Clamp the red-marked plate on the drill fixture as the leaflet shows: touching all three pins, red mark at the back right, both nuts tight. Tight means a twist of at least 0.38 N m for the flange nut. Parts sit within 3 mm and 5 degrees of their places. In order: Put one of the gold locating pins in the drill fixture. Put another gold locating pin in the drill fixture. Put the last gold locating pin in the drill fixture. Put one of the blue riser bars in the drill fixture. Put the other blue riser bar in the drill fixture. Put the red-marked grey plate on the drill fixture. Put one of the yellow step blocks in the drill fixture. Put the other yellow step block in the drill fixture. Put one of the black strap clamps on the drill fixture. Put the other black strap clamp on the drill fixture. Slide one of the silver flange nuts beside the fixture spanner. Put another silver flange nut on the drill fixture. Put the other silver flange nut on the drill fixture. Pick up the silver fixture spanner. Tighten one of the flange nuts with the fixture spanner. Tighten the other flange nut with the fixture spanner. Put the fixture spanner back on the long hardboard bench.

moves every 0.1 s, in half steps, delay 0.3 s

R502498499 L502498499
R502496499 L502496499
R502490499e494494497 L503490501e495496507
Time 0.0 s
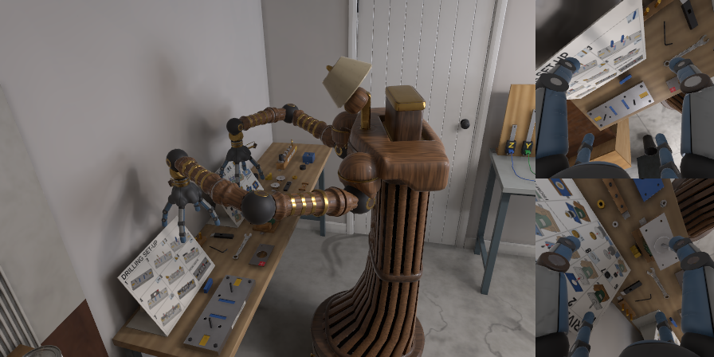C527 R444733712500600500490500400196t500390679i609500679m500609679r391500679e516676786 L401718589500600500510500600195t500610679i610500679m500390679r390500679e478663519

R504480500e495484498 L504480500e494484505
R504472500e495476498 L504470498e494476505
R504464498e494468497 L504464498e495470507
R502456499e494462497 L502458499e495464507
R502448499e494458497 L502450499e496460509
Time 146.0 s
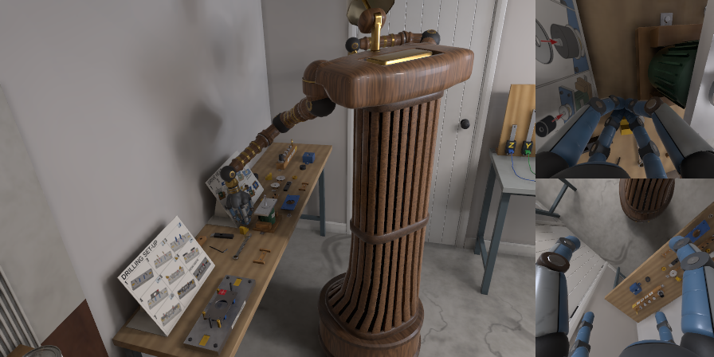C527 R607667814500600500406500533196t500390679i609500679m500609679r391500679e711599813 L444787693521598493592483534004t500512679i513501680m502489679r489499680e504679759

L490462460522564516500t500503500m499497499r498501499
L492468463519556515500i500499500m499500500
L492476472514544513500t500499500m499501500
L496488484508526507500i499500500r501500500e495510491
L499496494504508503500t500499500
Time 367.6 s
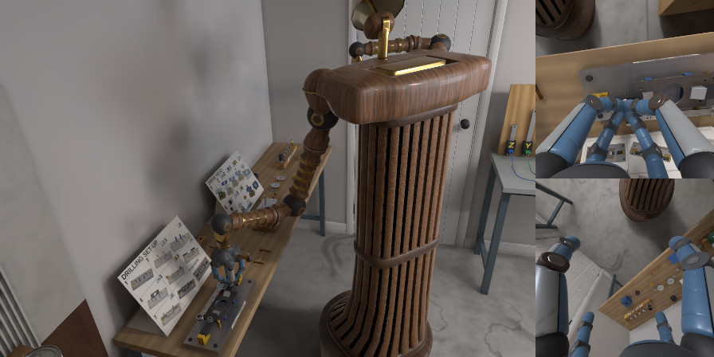C527 R604667773500600500406500533196t500390679i609500679m500609679r391500679e708599773 L435778568499600499522500403003t500511674i511499674m500488674r488500675e508735636

L506506495500566500500
L504506495500524500500t500490494
hold
hold
L504502495t500491495i483500489m500517489r518500488
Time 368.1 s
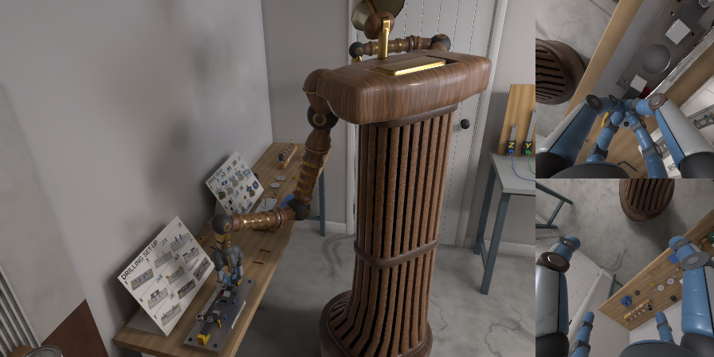C527 R604667773500600500406500533196t500390679i609500679m500609679r391500679e708599773 L436778567499600500447499415003t500511674i511500674m500488674r488500675e513737630

L504500495t500497498i491500495m500509495r510500494
L504498495500488500500t500506503i504500502m500497502r497500501
L504496495500470500500t500510504i510500504m500491504r491500503
L503496496502440499500t500509504m501491504r491500504
L501498497502414499500r491500504
L500500500499402498500i503500502r496500502e480492526
L500500500499400498500r499500500
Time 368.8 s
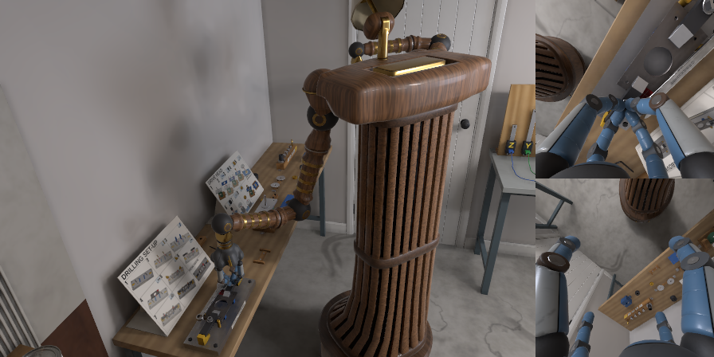C527 R604667773501600500406500533196t500390679i609500679m500609679r391500679e708599773 L436778567499600500456499410011t500516676i514500676m499486676r485500676e513737631

L500498500500398500500r501500499e473488534
L501498497500394500500
L500498500500392500500r501500500e459480546
L502500499499390498500
L502500499499388498500e444468554
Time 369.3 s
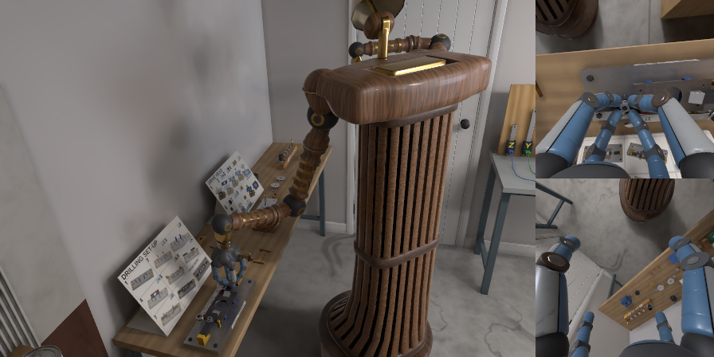C527 R604667773501600500406501533196t500390679i609500679m500609679r391500679e708599773 L436778567500600500554500416022t500521679i521500679m500480679r478500679e505734639

L502498499500386500500
L500498500500386500500e434454555
L499498498499388498500
L501498497499388498500
L501498497499388498500e432438542
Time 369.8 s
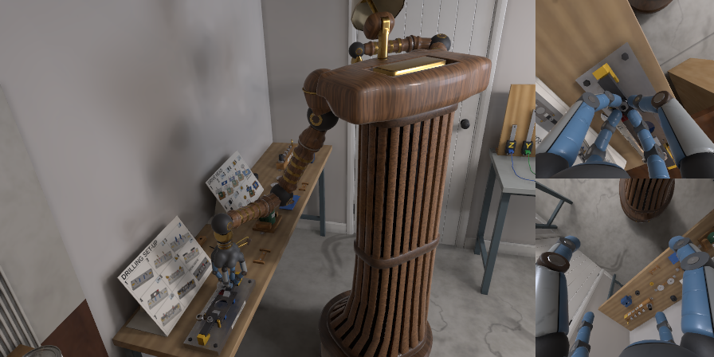C527 R604667773500600500406500533196t500390679i609500679m500609679r391500679e708599773 L436778567499600500600501499022t500521679i521500679m500479679r479500679e494727651

L501498497499388498500
L499498498499388498500
L502498499499388498500e439430525
L502498499500390500500
L502496499500392500500
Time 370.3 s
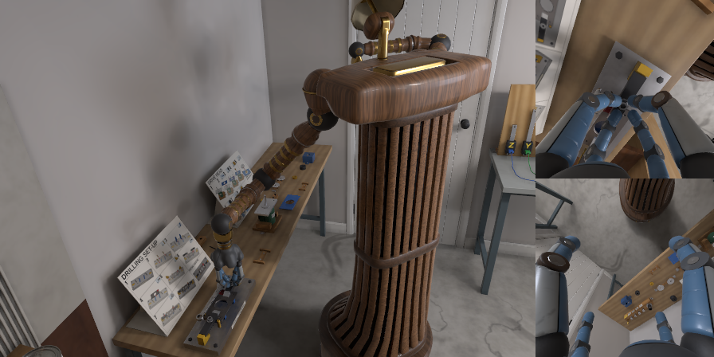C527 R604667773500600500406500533196t500390679i609500679m500609679r391500679e708599773 L436778567500600501547500588022t500521679i521500679m500479679r479500679e474711663

L501496497499394498500
L501498497499394498500e453434509
L502498499499394498500
L500498500499396498500
L501498497497398499500e465440498
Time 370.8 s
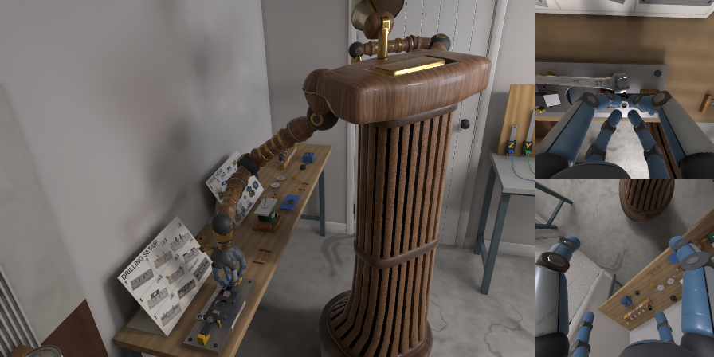C527 R604667773500600500406500533196t500390679i609500679m500609679r391500679e708599773 L436778567500600501437499578022t500521679i521500679m500479679r479500679e456689666

L502498499497398499500
L502496499500398500500
L502496499500398500500
L502498499500400500500e472444485
L502498499499402498500
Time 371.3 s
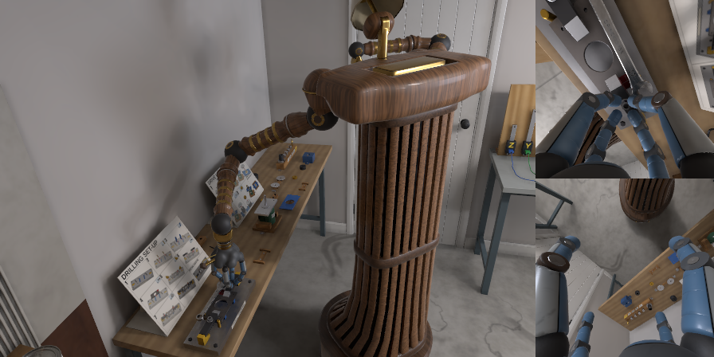C527 R604667773501600500406500533196t500390679i609500679m500609679r391500679e708599773 L436778567500600500400500498022t500521679i521500679m500479679r479500679e447675664

L502498499499418498500
L503498501500456500500
hold
L504498498
hold
